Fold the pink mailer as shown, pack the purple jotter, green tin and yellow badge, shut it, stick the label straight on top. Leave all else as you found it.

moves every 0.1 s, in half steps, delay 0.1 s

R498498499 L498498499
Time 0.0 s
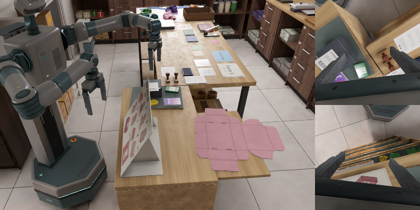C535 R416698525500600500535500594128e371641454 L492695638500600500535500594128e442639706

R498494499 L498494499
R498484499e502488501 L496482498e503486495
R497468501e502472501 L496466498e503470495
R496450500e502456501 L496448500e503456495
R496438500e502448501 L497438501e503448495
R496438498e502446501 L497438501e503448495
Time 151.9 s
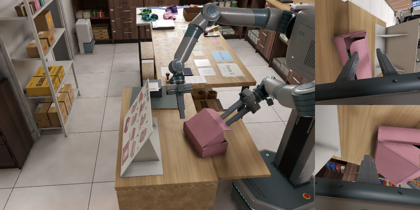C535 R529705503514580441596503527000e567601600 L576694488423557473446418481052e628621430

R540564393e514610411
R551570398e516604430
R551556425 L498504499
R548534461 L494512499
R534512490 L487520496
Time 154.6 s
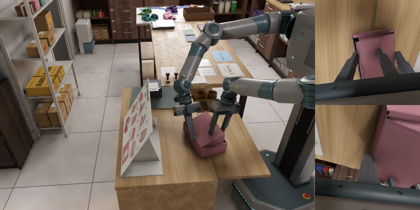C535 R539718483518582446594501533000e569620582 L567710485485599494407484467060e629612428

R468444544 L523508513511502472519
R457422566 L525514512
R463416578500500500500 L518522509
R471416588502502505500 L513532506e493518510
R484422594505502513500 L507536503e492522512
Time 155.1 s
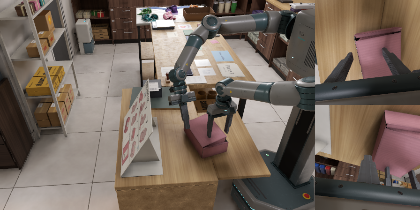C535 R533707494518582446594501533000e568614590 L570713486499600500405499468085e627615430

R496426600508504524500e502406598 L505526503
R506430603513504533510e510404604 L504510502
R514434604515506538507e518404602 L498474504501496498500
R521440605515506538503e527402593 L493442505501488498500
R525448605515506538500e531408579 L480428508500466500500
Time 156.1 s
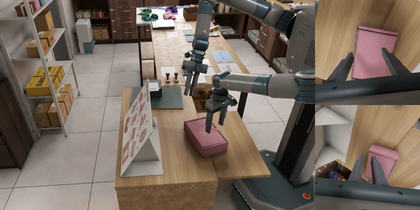C535 R537686533477588459588537529021e575575624 L565705489498600500423499436082e625611433

R520494543507502514500e496562578 L470480512501444503500
Re495556557 L461476517501430503490
L455472520501418503500
L451470519501412503491
L450470516503410504500
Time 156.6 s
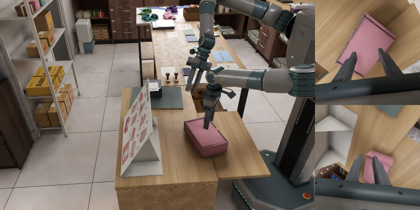C535 R540685540470587462586542529029e576581636 L557700492497600500460499408054e622609438

L450470516503410504491e474488550
L450470516502410505500
L451470519500414504491
L464476514501434503500
L480486508501462503500
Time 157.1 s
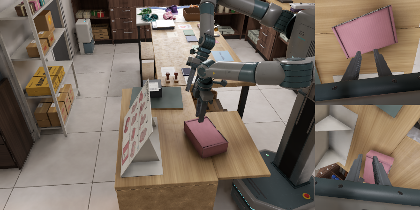C535 R540685540470587462586542529029e576581636 L546695495495600498521500402036e617606447

hold
hold
hold
L503498499500500500500
hold
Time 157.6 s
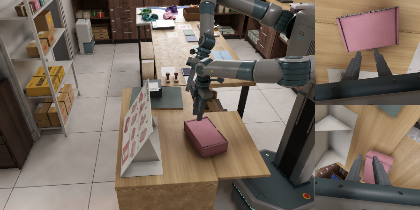C535 R540685539470587462586542529029e576581636 L544694496495600498532500405036e616606449

hold
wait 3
R505496498 L504498497
L504498495
hold
R504498500
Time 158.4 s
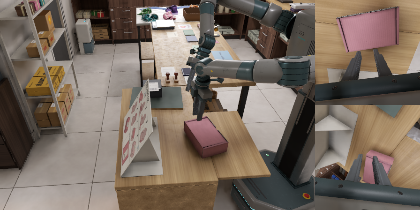C535 R540685539470587462586542529029e576581636 L544694496495600498532500405036e616606450

hold
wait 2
R509502495498498499500
R516506490495494496500
R527514480491490491500
R538520472485484489500
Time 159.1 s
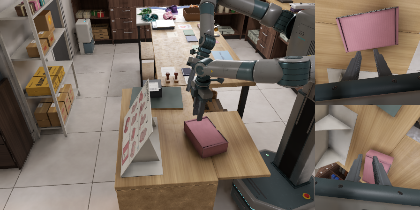C535 R541685539471587461586542530029e576582637 L544694495495600498532500405036e616606449

R549524463477480487500
R556524456471478486500
R559520451463476485500
R555512449457476488500
R544502450449480491500
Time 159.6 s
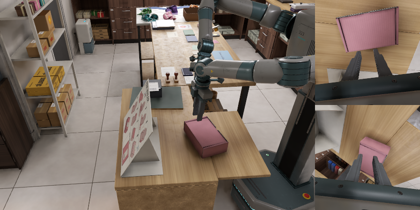C535 R550690532485582445585539535029e575590640 L544694496495600498532500405036e616606449

R531492455445486500500
R511482463442494505500
R489478477440502514500
R467476495442512519500e522596557
R445478518448524526500e525592554
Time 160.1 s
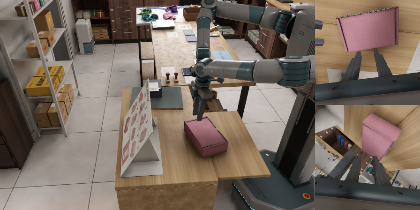C535 R554689524492557418582550527029e576606650 L544694496495600498532500405036e616606449

R426482542456534532500e530580554
R410492568467544537500e533580551
R404502589476548537500e539578554
R403512606485552535500e538568549
R409520616495552533500e537556544
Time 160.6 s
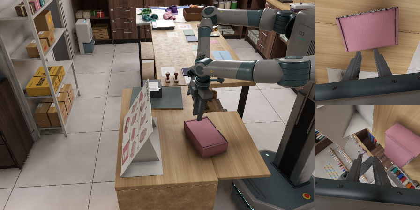C535 R539686532465526410572569492029e582622662 L544694495495600498532500405036e616606449

R420526621503550530500e533544538
R432528618508546526500e531540533
R446528607510540520500e526530528
R460524589511534514500e521524521
R473516567508524511500
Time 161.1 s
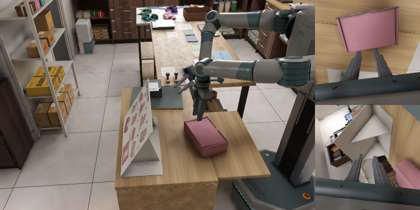C535 R522692556433516427550582472029e590631671 L544694496495600498532500405036e616606449

R486510544506516505500
R494504522
R499500506502504501500
hold
hold
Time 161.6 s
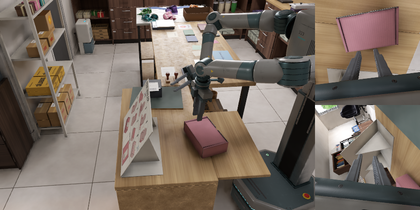C535 R518694565425516436543585470029e592633673 L544694496495600498532500405036e616606449

R503498499502502501500
R490504506512514508500
R475514515523526513500
R463522522532538517500
R458526527537542520500
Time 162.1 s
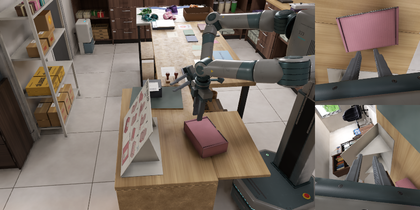C535 R517695566420516442538588472029e590634671 L544694496495600498532500405036e616606449

R460526528537544520500e455524423
R460526528539544521500
R460526528537546520500
R462532528537544520500 L504498500
R459542531532540517500
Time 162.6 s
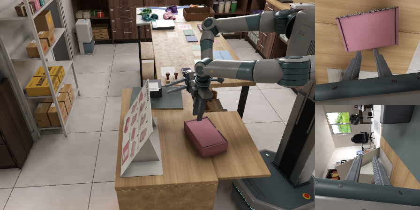C535 R507701572405515471519597487029e583639657 L544694495495600498532500405036e616606449

R459548534524532514500e480548426
R470538526515520510500
R484522515
hold
hold
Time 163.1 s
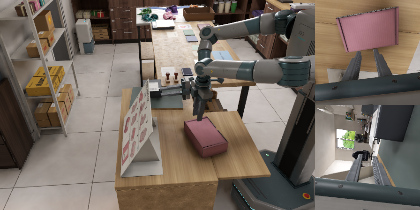C535 R500709577401509493509600500029e579647645 L544694496495600498532500405036e616606449

hold
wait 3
R501496498
hold
hold
R483500516
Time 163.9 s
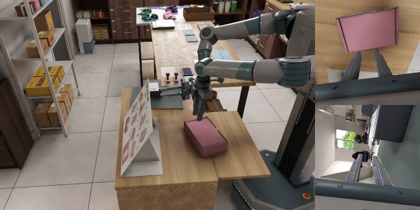C535 R500710577401509493509600501029e579647645 L544694496495600498532500405036e616606449

R465504532
R455504543
R460502536
R475498524
hold
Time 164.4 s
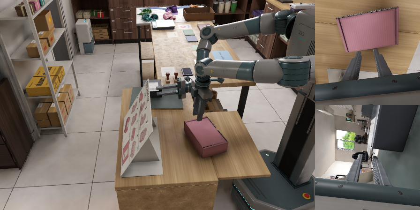C535 R493711583401509493509600501029e580647647 L544694496495600498532500405036e616606449

R499496502
hold
R503496499500500500470
hold
hold
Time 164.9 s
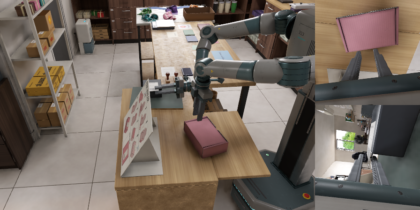C535 R492711584401509493509600501009e580646648 L544694496495600498532500405036e616606449

hold
hold
hold
R502490492
R504480482e491490487
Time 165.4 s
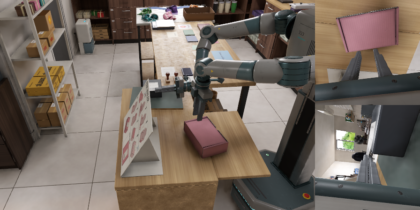C535 R492710584401509493509600500000e580646648 L544694496495600498532500405036e616606449

R504462469e486482482
R505448456e484476479
R505442452
R511438450
R533440440
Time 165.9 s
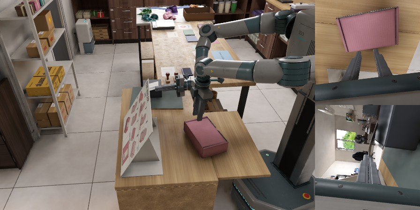C535 R492704578401509493509600501000e578642645 L544694496495600498532500405036e616606449

R557442432500498500500e486486473
R569458429500486500500e491486487
R570474433500472500500e498482508
R563488443498460499500
R558494448498454499500
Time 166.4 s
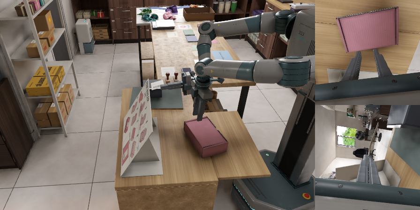C535 R501694566401509487509600501000e576639644 L544694495495600498532500405036e616606449

R557500450498450499500
R555502449499448497500
R556502447499448497500e514478540
R556502447499448497500
R556502447499448497500e519496538
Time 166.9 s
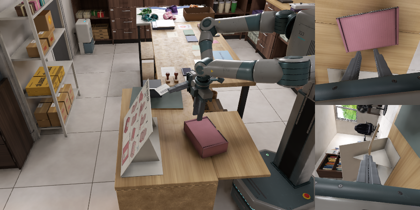C535 R512694555411510455510599503000e579635653 L544694496495600498532500405036e616606449

R557504450499448497500e525510541
R557502450498448499500e520510532
R557504450498448499500
R555502449498448499500
R556504447499448497500
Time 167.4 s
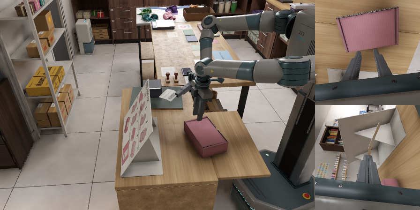C535 R524695545432510427509599505000e583635660 L544694496495600498532500405036e616606449

R555504449499448497500e494496490
R557504450499448497500e484490477
R557504450501450498500e475480464
R557502450501450498500
R558502448501448498500e464474441
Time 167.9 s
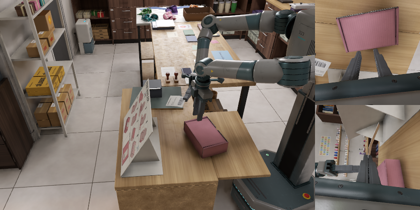C535 R534696535462510408509599507000e582634658 L544694496495600498532500405036e616606449

R558502448499448497500e465486434
R558504448499448497500e466492428
R560506449500448496500e463490416
R560508449501448498500
R558508448501448498500
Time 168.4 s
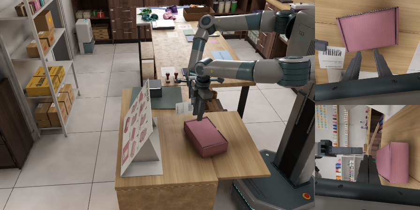C535 R545697525497509400507599509000e575631646 L544694496495600498532500405036e616606449

R558510448501448498500
R558512448499452497500
R567518439499464497500
R574524433
R561520447500492500500
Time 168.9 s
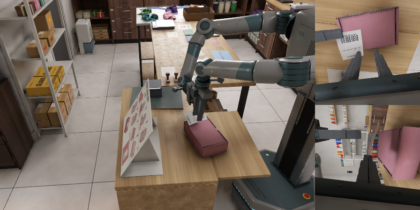C535 R556699514530509405506599511000e569630625 L544694495495600498532500405036e616606449

hold
R514502489
hold
hold
R507518499 L505532503
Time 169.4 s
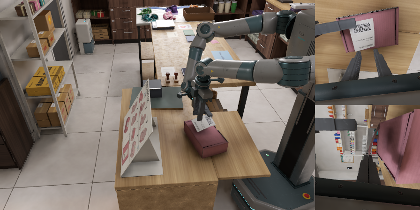C535 R564702508534509406505599511000e569632621 L544694496495600498532500405036e616606449

R512538499 L511566505e492538512
R512550499 L516596508
R507544499 L514600507
R504528500 L513586506
L507566503
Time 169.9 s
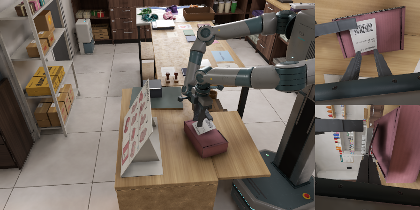C535 R565709507534509406505599511000e570638619 L546706497495600498532500405036e616613450

R504498500 L506544501
R503490499500500500512 L504530500
R503488499 L503516499
R504490502
R512494517 L503506499
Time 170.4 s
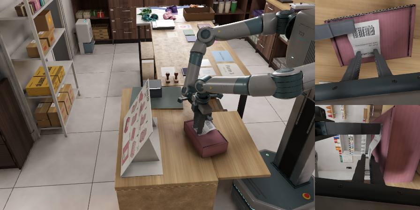C535 R565710508534508406505599511012e570638619 L547716497495600498532500405036e615619451

R519496535
R529496556
R532492573 L503504499
R520484583 L503492499
R503474590500500500512 L508482502
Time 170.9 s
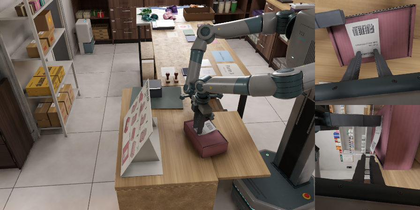C535 R569709515534509406506599511012e570636626 L547716497495600498532500405036e615619451

R495464593 L527480508
R501460596500498500524 L545486513e505482485
R507456596e524466580 L543506512e503496488
R512458596500498500512e531476588 L529520505e500508500
R512460596e536478591 L513508502
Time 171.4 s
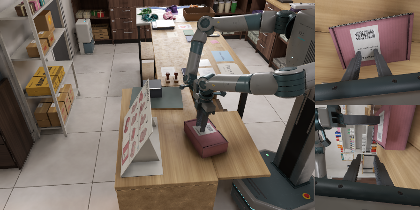C535 R569703534533509406505599511036e573628642 L551714499495600498532500405036e616616449

R511462592500500500512e531474575 L510486503
R509470564e522478551 L525478508
L545488513
L543510512
L526522506
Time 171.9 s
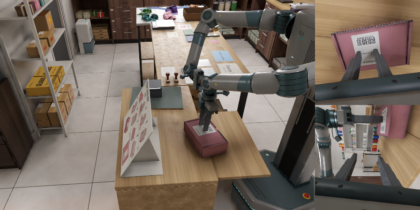C535 R570696550533509406505599511060e580623657 L555714500495600498532500405036e617615447

L511508501
R500500500 L510486503
L528476507
L545486513
L543508512
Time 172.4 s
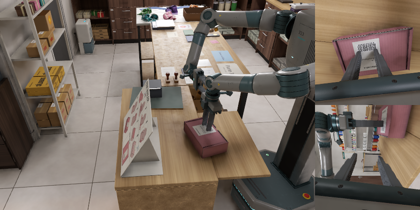C535 R570696550534509406505599511060e580623657 L559714502495600498532500405036e618615446

L528524507e499514502
L511524501e497514507
L504508500
R503498499 L504464495
L508426488
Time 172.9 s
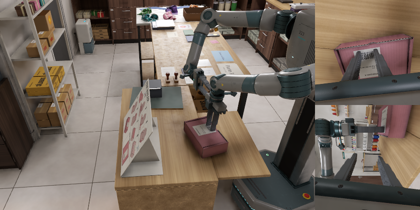C535 R570696550534509406505599511060e580623657 L564717503495600498532500405036e618615445

L520404463
L536408438500500500503e537440440
L549424415e552444423
L556436402501500498510
L558446397
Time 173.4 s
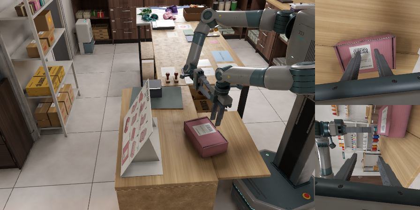C535 R570696550534509406505599511060e580623657 L568702495494600498532500405039e624604435

L559448395501500498510
L559448395e576470421
L559448395498500499511e581468423
L559448395e583470429
L556452401498500499510e583476433
